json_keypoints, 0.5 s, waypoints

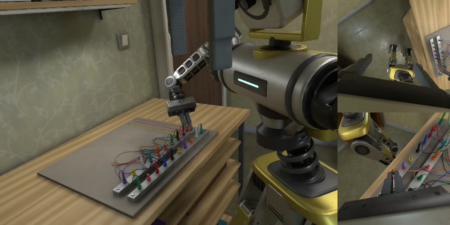R 109 -405 891, 1 74 -67, 100 -3 -2, 6. L 294 173 1268, 0 0 -100, 0 -100 0, 110. Base. Camera 411 460 1312, -24 -90 -36, -95 29 -10
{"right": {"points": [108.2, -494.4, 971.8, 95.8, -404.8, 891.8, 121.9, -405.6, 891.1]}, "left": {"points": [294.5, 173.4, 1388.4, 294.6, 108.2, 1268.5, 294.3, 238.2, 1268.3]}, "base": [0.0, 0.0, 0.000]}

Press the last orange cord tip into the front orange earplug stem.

{"right": {"points": [104.3, -495.6, 957.8, 95.2, -406.7, 877.1, 115.4, -406.9, 877.1]}, "left": {"points": [294.7, 173.4, 1388.4, 294.9, 108.2, 1268.5, 294.6, 238.2, 1268.3]}}
